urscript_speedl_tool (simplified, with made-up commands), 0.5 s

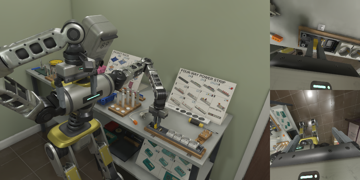R -166 322 569, 0 100 0, -64 0 -77, 110. L 176 738 1010, 0 100 -1, 79 0 -62, 13. Base. Camera 793, 2 45 89, 100 -5 0

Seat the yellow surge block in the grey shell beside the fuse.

right: speedl(in_tool([0.000, 0.000, 0.000, 0.00, 0.00, 0.00]), a=5)
right: rq_move(0)
left: speedl(in_tool([0.000, -0.002, 0.004, -0.11, -0.06, 0.01]), a=5)
left: rq_move(255)
set_base([0.000, 0.000, 0.000])
